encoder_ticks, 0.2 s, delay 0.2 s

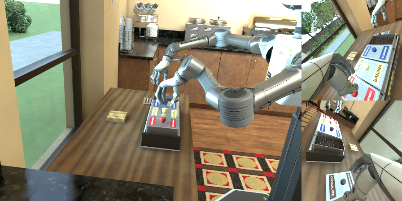R joints 60 75 -69 84 116 -46 -43, 675 -430 138, -1 1 -100, 61 79 1, 63, tips 12 8 134, 25 87 135, 7 89 135, -12 88 131. L joints 60 51 -64 124 45 -68 55, 607 72 201, 1 -2 -100, -84 54 -2, 31, tips 15 -27 134, 25 -75 135, 6 -74 136, -12 -74 131. Torso joints 723. Base. Camera 590 1233 660, 8 -93 -37, -99 -11 7
2726,2897,1262,3008,3373,1524,1557,63,12,8,134,25,87,135,7,89,135,-12,88,131,2725,2624,1316,3456,2554,1271,2673,31,15,-27,134,25,-75,135,6,-74,136,-12,-74,131,723,0,0,2048

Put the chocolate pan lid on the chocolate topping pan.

2712,2804,1272,2859,3358,1523,1524,43,14,20,134,25,80,135,7,80,135,-12,79,131,2736,2775,1347,3483,2782,1408,2389,32,14,-27,134,24,-75,136,6,-74,136,-12,-75,131,722,0,0,2048
